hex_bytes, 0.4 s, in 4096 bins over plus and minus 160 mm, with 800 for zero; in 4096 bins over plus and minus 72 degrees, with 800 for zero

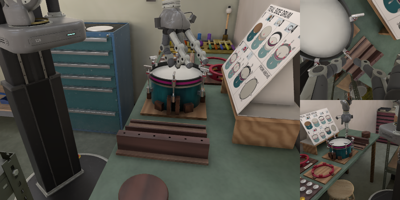R 82 249 754, 7 99 -14, 48 -16 -86, 19, tips 0 -22 176, 30 125 157, 0 20 178, -30 122 160. Base. Camera 468, -1 47 88, 100 2 0

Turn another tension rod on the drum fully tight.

7FD7E18AC7FA8AE3E5E04800800800800800800800800800800800800800800800
